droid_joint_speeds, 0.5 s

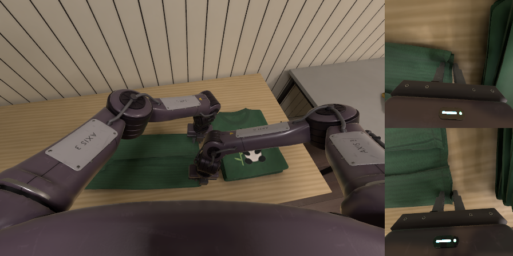R joints 65 23 -112 102 -56 -28 -17, 309 -33 15, 0 10 -99, 0 -99 -10, 21. L joints 72 -12 -118 43 -65 2 -30, 496 -24 15, 0 11 -99, 0 -99 -11, 21. Torso joints 838. Base. Head 0 58. Camera 125 -1 735, 53 0 -85, 0 -100 0

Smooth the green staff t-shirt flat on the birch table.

[-0.01, 0.04, 0.00, 0.02, 0.09, 0.01, -0.07, 0.89, -0.01, -0.06, -0.04, -0.08, -0.05, 0.01, -0.01, 0.89, 0.000, 0.000, 0.000, 0.000, 0.00, 0.00]
